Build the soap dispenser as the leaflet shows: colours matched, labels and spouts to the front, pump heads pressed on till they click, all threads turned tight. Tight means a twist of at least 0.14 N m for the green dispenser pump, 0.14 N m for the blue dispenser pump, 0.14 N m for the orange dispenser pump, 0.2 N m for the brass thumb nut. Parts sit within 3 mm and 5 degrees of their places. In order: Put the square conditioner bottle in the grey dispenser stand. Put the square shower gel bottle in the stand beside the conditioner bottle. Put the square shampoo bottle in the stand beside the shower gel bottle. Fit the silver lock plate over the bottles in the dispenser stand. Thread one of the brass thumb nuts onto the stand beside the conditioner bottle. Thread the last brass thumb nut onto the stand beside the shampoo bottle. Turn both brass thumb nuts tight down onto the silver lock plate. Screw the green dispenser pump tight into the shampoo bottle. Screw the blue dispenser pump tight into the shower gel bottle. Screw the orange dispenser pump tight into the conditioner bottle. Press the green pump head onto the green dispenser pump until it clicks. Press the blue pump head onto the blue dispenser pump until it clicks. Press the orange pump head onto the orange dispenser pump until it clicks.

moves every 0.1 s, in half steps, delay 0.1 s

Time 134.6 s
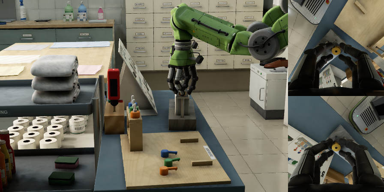C515 R537594678500600500575500434014t519485647i518515647m482515647r482485647e609549661 L533594618500600500431500428014t518515647i518485647m482485646r482515646e594546574

R501498497501386502500 L502498499500388500500
R501498497501386502500 L502498499500388500500
R502498499501386502500 L502498499500388500500
R502498499500384500500 L502498499500386500500
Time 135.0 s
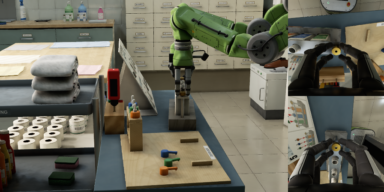C515 R536594678500600500599500512014t519485647i518515647m482515647r482485647e610546660 L533594618500600500505500400014t518515647i518485647m482485646r482515646e594549575

R502498499500384500500 L502500499500386500500
R502498499500384500500 L501500497500388500500
R502498499501384502500 L501498497501388502500
R504498498501386502500 L501498497501386502500
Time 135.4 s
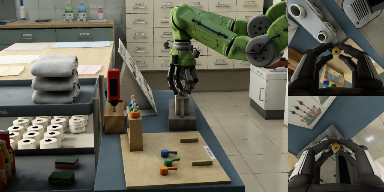C515 R536594679500600500556500583014t519485647i518515647m482515647r482485647e610542660 L533594618500600500577500437014t518515647i518485647m482485646r482515646e593552575

R503500497500386500500e504456498 L504500498500386500500e498508501
R502504499500384500500 L504504498500388500500
R502504499500410500500 L502504499500412500500
R502502499500456500500 L502502499500456500500
